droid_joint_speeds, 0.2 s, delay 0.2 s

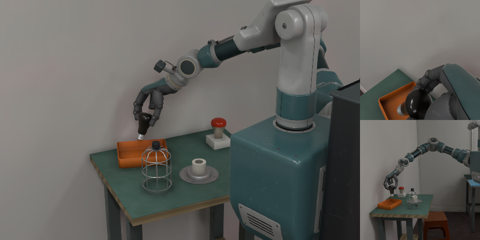R joints 123 35 -144 83 124 -21 33, 684 -148 139, 0 38 -93, 100 2 0, 40, tips 15 19 124, 24 74 125, 7 74 125, -10 43 56, -22 42 51. Torso joints 534. Camera -570 863 862, 67 -61 -41, -68 -73 -1

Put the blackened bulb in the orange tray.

[-0.11, -0.05, 0.13, 0.14, -1.84, -0.26, 2.46, 0.74, 0.000, 0.000, 0.000, 0.000, 0.000, 0.000, 0.000, 0.000, 0.000, 0.000, 0.000, 0.000, 0.000, 0.000, 0.000, 0.005]
